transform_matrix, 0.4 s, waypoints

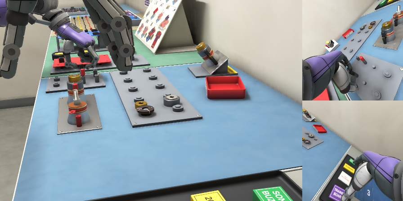R 450 -316 210, 0 0 -100, 100 0 0, 96, tips 15 -12 123, 21 106 124, 4 106 125, -13 107 122. L 482 354 24, 0 0 -100, -90 44 0, 13, tips 17 -27 106, 18 -67 107, 6 -44 74, -10 -40 66. Base. Camera 457 -708 302, 20 92 -34, 97 -22 -4
right matrix: -0.001 1.000 0.000 0.450 1.000 0.001 0.000 -0.316 0.000 0.000 -1.000 0.210; gripper: 0.096; thumb: 0.015 -0.012 0.123; index: 0.021 0.106 0.124; middle: 0.004 0.106 0.125; ring: -0.013 0.107 0.122
left matrix: -0.440 -0.898 0.000 0.482 -0.898 0.440 0.005 0.354 -0.004 0.002 -1.000 0.024; gripper: 0.013; thumb: 0.017 -0.027 0.106; index: 0.018 -0.067 0.107; middle: 0.006 -0.044 0.074; ring: -0.010 -0.040 0.066
base: 0.000 0.000 0.000

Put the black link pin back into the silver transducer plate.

left matrix: -0.440 -0.898 0.001 0.482 -0.898 0.440 0.004 0.354 -0.004 0.001 -1.000 0.022; gripper: 0.008; thumb: 0.017 -0.031 0.107; index: 0.018 -0.062 0.108; middle: 0.007 -0.044 0.074
